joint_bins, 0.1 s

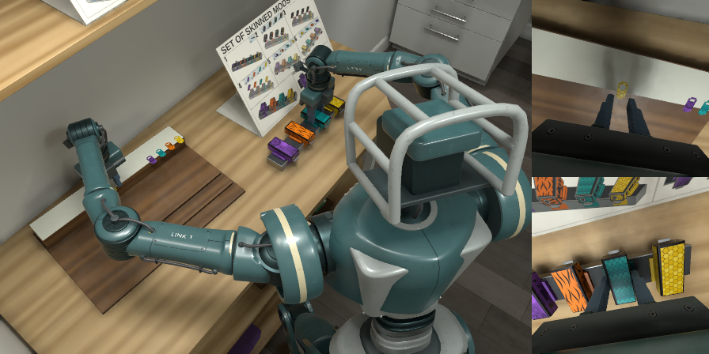R joints 101 6 -119 56 -65 74 9, 580 -55 851, 0 0 -100, 57 -82 1, 37. L joints 96 67 -99 62 -86 88 23, 484 557 879, 1 -1 -100, 49 -87 1, 24. Torso joints 307. Base. Camera -337 350 1876, 58 -15 -80, -29 -96 -3

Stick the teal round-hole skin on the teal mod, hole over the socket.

128 128 128 128 128 128 128 117 128 128 128 128 128 128 128 56 128 128 128 128
